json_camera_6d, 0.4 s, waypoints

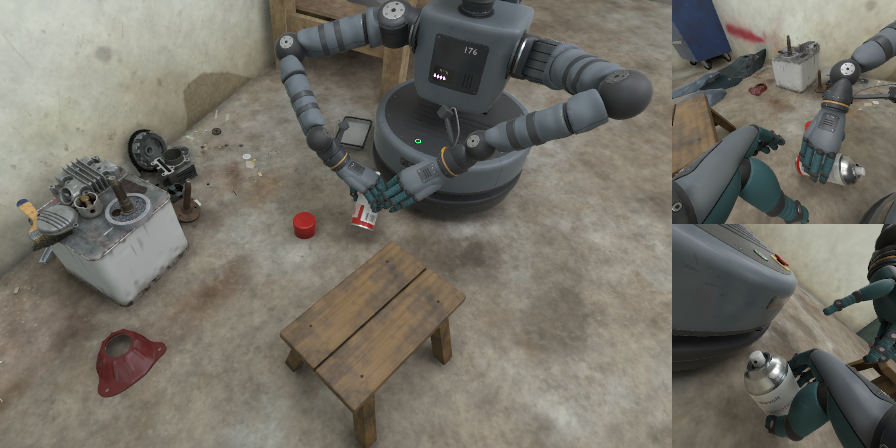R 88 -66 1209, 16 68 72, 89 21 -39, 59, tips 15 11 125, 21 86 125, 4 85 125, -13 81 122, -27 81 110. L 157 -85 1069, -20 27 94, 89 -34 29, 92, tips 15 6 124, 21 -100 126, 4 -101 125, -13 -101 122, -28 -100 104. Camera 972, 0 -65 -76
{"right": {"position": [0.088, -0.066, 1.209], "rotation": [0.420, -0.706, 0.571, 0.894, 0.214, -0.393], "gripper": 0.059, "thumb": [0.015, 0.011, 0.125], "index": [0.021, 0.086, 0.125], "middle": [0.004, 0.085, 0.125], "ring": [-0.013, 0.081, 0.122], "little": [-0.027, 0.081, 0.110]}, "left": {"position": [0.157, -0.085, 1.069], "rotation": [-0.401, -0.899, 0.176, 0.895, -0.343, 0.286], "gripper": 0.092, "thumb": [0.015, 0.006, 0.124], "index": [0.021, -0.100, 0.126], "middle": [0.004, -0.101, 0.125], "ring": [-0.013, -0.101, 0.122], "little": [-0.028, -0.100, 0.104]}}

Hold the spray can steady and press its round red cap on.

{"right": {"position": [0.086, -0.075, 1.209], "rotation": [0.468, -0.831, 0.301, 0.833, 0.302, -0.463], "gripper": 0.045, "thumb": [0.015, 0.041, 0.119], "index": [0.021, 0.070, 0.124], "middle": [0.004, 0.076, 0.124], "ring": [-0.012, 0.077, 0.122], "little": [-0.027, 0.081, 0.110]}, "left": {"position": [0.157, -0.085, 1.069], "rotation": [-0.401, -0.899, 0.176, 0.895, -0.343, 0.286], "gripper": 0.092, "thumb": [0.015, 0.007, 0.125], "index": [0.021, -0.099, 0.126], "middle": [0.004, -0.101, 0.125], "ring": [-0.013, -0.102, 0.122], "little": [-0.028, -0.100, 0.104]}}
